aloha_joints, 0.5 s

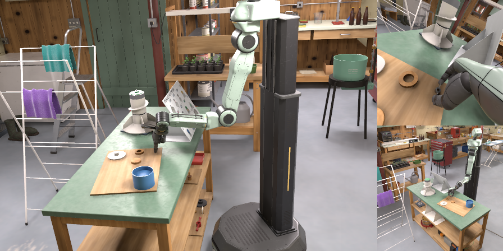R joints 7 10 91 -38 -95 99, 555 -191 31, 21 -6 -98, -30 -95 -1, 20, tips 19 29 148, 20 84 150, 8 52 82, -13 48 73. Torso joints 704. Base. Camera 888 1737 982, -25 -89 -39, -95 30 -7
[0.121, 0.175, 1.586, -0.670, -1.663, 1.732, 0.17, 0.019, 0.029, 0.148, 0.020, 0.084, 0.150, 0.008, 0.052, 0.082, -0.013, 0.048, 0.073, 0.704, 0.000, 0.000, 0.000]

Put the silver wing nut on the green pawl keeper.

[0.127, 0.202, 1.659, -0.673, -1.742, 1.650, 0.05, 0.020, 0.042, 0.146, 0.021, 0.071, 0.147, 0.008, 0.053, 0.076, -0.013, 0.050, 0.068, 0.704, 0.000, 0.000, 0.000]
